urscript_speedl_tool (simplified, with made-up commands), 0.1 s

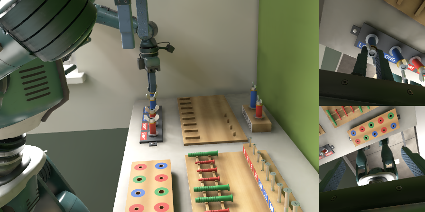R -50 104 650, 0 100 0, -18 0 -98, 110. L -54 388 1212, 0 100 0, 24 0 -97, 17. Base. Camera 1333, -3 36 93, 100 7 0

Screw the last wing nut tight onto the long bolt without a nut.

right: speedl(in_tool([0.000, 0.000, 0.000, 0.00, 0.00, 0.00]), a=5)
right: rq_move(0)
left: speedl(in_tool([0.000, 0.000, 0.000, -0.04, 0.02, 0.39]), a=5)
left: rq_move(227)
set_base([0.000, 0.000, 0.00])
